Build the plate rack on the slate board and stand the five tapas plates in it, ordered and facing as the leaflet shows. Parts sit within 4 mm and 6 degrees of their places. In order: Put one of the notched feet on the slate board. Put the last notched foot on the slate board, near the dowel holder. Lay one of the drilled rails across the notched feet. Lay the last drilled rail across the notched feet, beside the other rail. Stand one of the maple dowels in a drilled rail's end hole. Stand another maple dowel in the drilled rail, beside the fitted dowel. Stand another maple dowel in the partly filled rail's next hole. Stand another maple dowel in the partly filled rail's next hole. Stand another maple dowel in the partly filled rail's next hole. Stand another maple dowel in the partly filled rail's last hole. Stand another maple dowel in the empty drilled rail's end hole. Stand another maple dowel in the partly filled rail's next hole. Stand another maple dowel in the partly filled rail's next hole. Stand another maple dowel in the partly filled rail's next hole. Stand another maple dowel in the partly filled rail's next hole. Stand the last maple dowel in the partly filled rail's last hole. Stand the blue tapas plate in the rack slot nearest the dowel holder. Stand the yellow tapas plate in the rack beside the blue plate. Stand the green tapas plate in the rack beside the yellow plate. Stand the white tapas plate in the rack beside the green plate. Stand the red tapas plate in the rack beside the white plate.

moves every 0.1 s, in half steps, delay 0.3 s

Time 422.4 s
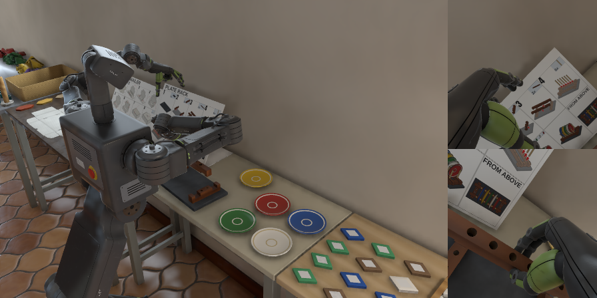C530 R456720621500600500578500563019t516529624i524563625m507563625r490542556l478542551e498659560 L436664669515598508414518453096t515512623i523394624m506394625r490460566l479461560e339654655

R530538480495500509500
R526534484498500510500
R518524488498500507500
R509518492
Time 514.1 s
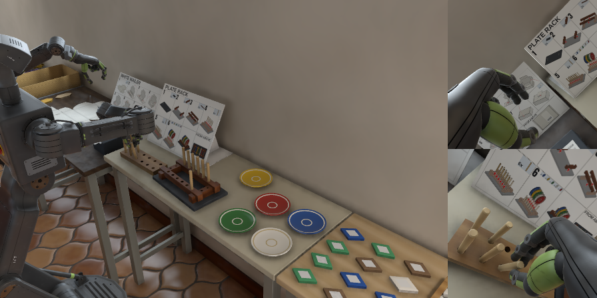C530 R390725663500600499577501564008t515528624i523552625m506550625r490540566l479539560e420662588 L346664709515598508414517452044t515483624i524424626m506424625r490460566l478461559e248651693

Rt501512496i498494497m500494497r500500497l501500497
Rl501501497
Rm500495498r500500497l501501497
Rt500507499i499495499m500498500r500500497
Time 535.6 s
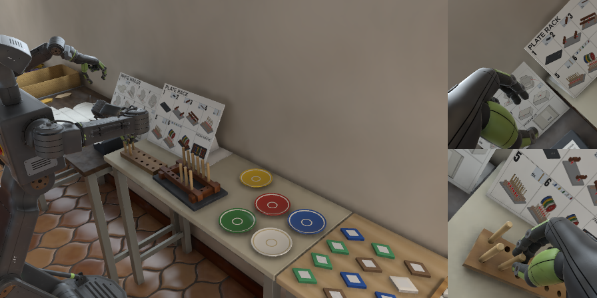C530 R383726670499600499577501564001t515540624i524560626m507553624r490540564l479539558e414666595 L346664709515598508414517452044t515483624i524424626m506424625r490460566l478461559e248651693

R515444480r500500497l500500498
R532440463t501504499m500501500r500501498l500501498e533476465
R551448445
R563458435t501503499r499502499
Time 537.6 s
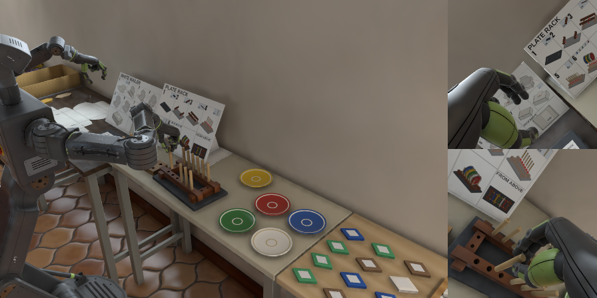C530 R441705610500600500577500564003t515539624i523560625m506554625r490542560l478540554e433655520 L346664709515598508414517452044t515483624i524424626m506424625r490460566l478461559e248651693

hold
Ri499496499l500500501
hold
hold
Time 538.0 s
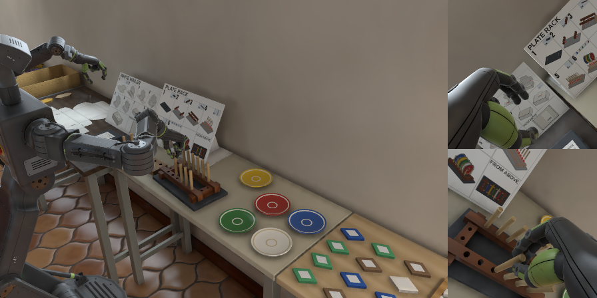C530 R444709607500600499577500564003t515539624i524560626m506554625r490542560l478540554e431656514 L346664709515598508414517452044t515483624i524424626m506424625r490460566l478461559e248651693

R497498500
hold
R497498500
hold
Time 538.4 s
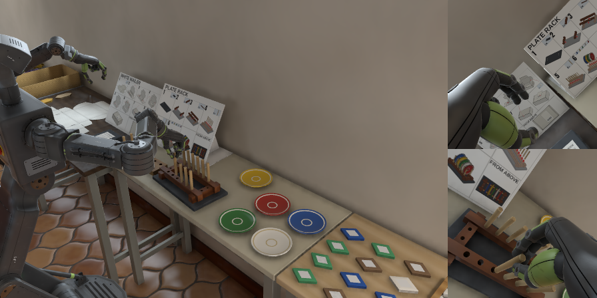C530 R444709607500600499577500564003t514539624i524560626m506554625r490542560l478540555e431656514 L346664709515598508414517452044t515483624i524424626m506424625r490460566l478461559e248651693

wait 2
R502504499
R503510500
R503514500
R500514500
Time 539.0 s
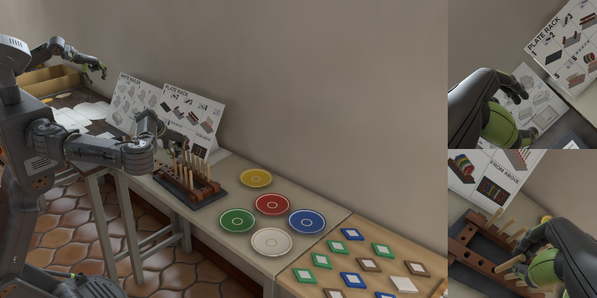C530 R444709607500600499577500564003t514539624i524560626m506554625r490542560l478540555e431656514 L346664709515598508414517452044t515483624i524424626m506424625r490460566l478461559e248651693

R499514498
R499514498
R499518498
R499520498
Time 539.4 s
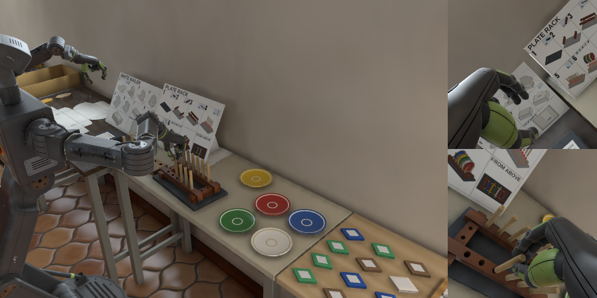C530 R445712608500600499577500564003t514539624i524560626m506554625r490542560l478540555e431657515 L346664709515598508414517452044t515483624i524424626m506424625r490460566l478461559e248651693

R499518498
R499514498
R499508498
hold
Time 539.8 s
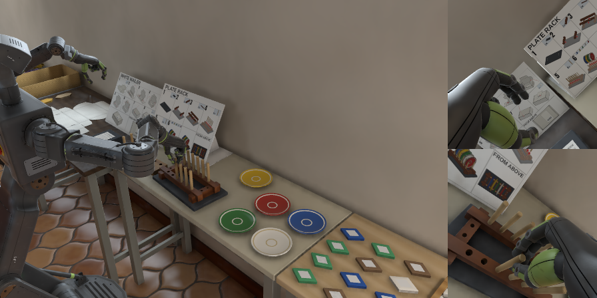C530 R445716607500600499577500564003t514539624i524560626m506554625r490542560l478540555e431659515 L346664709515598508414517452044t515483624i524424626m506424625r490460566l478461559e248651693

hold
Rt501502500i499498499
R499498498t500501500i500499500
Rt500498500i500502500m500502500
R499496498t500496500i500504500m500505500
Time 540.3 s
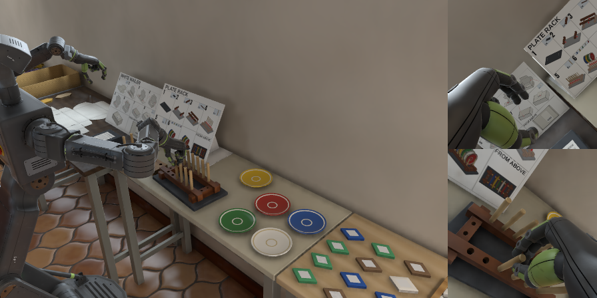C530 R445719607500600499577500564004t514538624i524560626m506554625r490542560l478540555e431660515 L346664709515598508414517452044t515483624i524424626m506424625r490460566l478461559e248651693

Rt500489500i500510500m500514500r500499501l500500501
R499494498t500485500i500514500m500517500r500500502l501499502
R499480498i500508500r500500502l501499503
R496464501t501493500m500506500r500500502l501499503
R481456518500504500500m500501500r500500502l500500502
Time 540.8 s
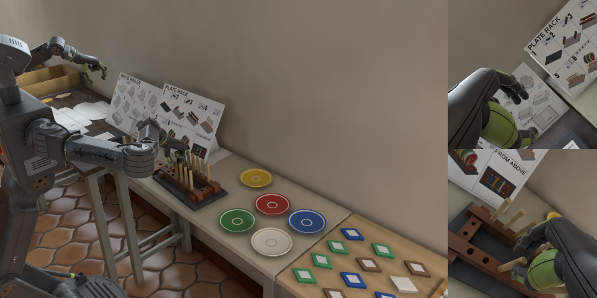C530 R445718608500600499577500564019t514531624i524567626m506564625r490541561l478540556e431659515 L346664709515598508414517452044t515483624i524424626m506424625r490460566l478461559e248651693

R462460542500506500500r500500502
R447472562500510500500l500500501e521490582 Le503500500
R439486574500512500500r500499501
R437494578500512497500r500499501
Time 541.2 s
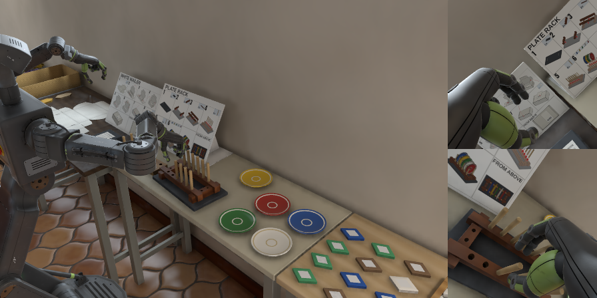C530 R442711611500600500578500563036t515522624i524573626m506573625r490541564l479539559e432658517 L346664709515598509414517452044t515483624i524424626m506424625r490460566l478461559e248651693

R437496578500512497500
R436500576502512499500r500500501
R437502575502514499500
R439504577502514499500
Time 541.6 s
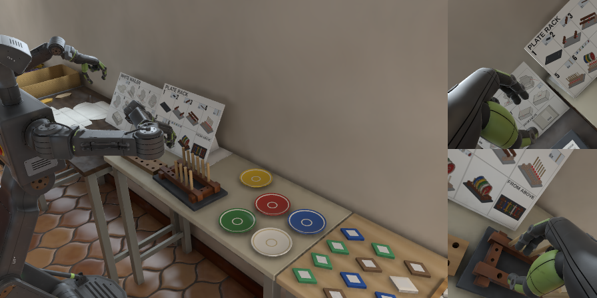C530 R429709627501600500583499556036t515521624i524573626m506572625r490540565l479539559e436657537 L346664709515598508414517452044t515483624i524424626m506424625r490460566l478461559e248651693

R437504578502512499500
R436506576502512499500
R437508575500512500500
R437510575500512500500
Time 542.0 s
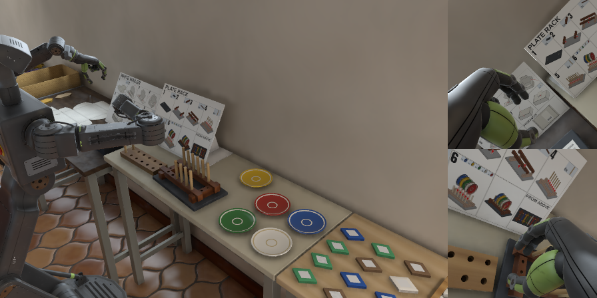C530 R416710645501600501588499547036t515521624i524573626m506572625r490541566l479539560e433658563 L346664709515598508414517452044t515483624i524424626m506424625r490460566l478461559e248651693

R437510575502512499500
R436510573503512500500
R436510573501512502500
R436510571501510502500
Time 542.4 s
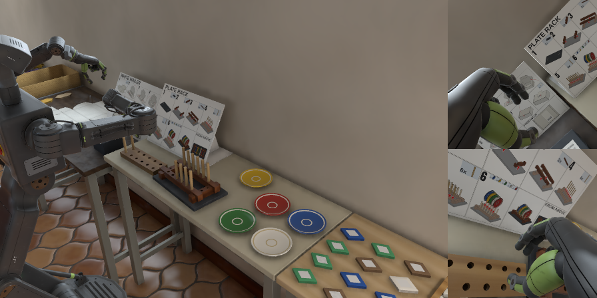C530 R402712662502600500592499539036t515521624i524573626m506572625r490541566l479539560e422660585 L346664709515598508414517452044t515483624i524424626m506424625r490460566l478461559e248651693

R440508565501510502500
R453504549501508502500
R469502531501506502500
R485500513
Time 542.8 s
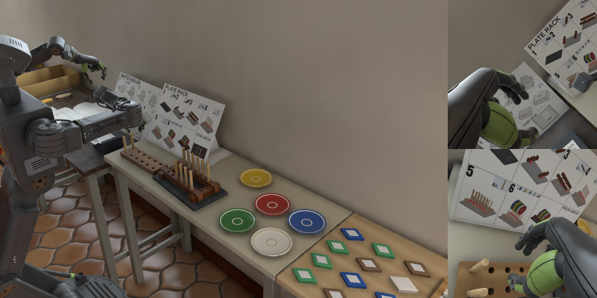C530 R388715679501600500595499531036t515521624i524573626m506572625r490541566l479539560e406661603 L346664709515598508414517452044t515483624i524424626m506424625r490460566l478461559e248650693

hold
hold
hold
hold
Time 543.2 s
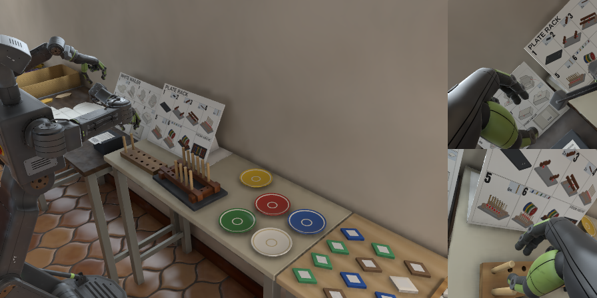C530 R382715685500600500596500527036t515521624i524573626m506572625r490541566l479539560e395662610 L346664709515598508414517452044t515483624i524424626m506424625r490460566l478461559e248650693

hold
R500498497
hold
hold
